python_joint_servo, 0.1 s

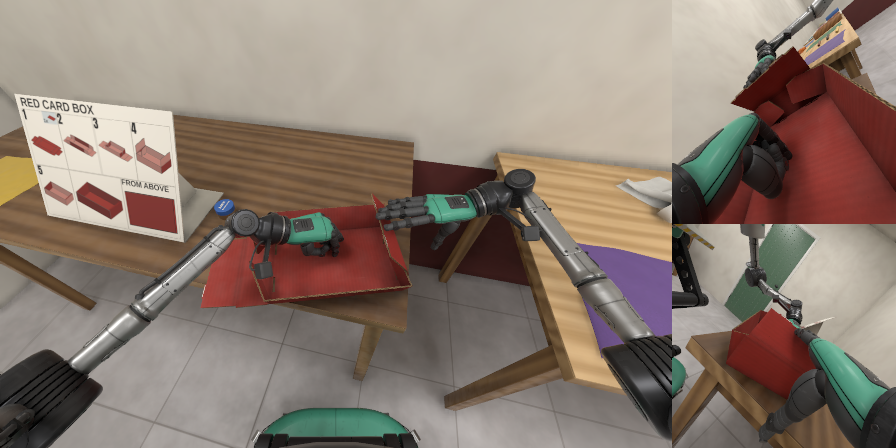R joints 35 36 -21 75 107 -90 -85, 477 -174 860, -6 49 -87, -9 87 49, 96, tips 14 -20 120, 26 142 99, 3 158 96, -17 145 97, -39 125 83. L joints 30 31 -39 96 81 -51 -52, 475 6 814, 11 -37 -92, -25 89 -39, 0, tips 21 -44 80, 17 -48 124, 6 -43 74, -10 -40 66, -22 -39 60. Torso joints 255. Base. Head 0 42. Camera 130 -1 1306, 66 0 -75, 0 -100 0
right.servo_j([0.620, 0.627, -0.373, 1.317, 1.874, -1.574, -1.479])
right.gripper.move(0.096)
right.move_thumb(0.014, -0.020, 0.120)
right.move_index(0.026, 0.142, 0.099)
right.move_middle(0.003, 0.158, 0.096)
right.move_ring(-0.017, 0.145, 0.097)
right.move_little(-0.039, 0.125, 0.083)
left.servo_j([0.519, 0.537, -0.673, 1.676, 1.417, -0.891, -0.905])
left.gripper.move(0.000)
left.move_thumb(0.021, -0.044, 0.080)
left.move_index(0.017, -0.048, 0.124)
left.move_middle(0.006, -0.043, 0.074)
left.move_ring(-0.010, -0.040, 0.066)
left.move_little(-0.022, -0.039, 0.060)
torso.move(0.255)
base.move(0.000, 0.000, 0.000)
head.move(-0.001, 0.734)

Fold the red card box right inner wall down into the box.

right.servo_j([0.619, 0.618, -0.382, 1.306, 1.859, -1.567, -1.488])
right.move_index(0.027, 0.140, 0.101)
right.move_middle(0.006, 0.156, 0.099)
right.move_ring(-0.017, 0.142, 0.101)
right.move_little(-0.039, 0.125, 0.082)
left.servo_j([0.516, 0.535, -0.679, 1.662, 1.413, -0.894, -0.914])
left.move_thumb(0.021, -0.045, 0.081)
left.move_index(0.018, -0.039, 0.120)
left.move_middle(0.006, -0.043, 0.075)
head.move(-0.003, 0.734)
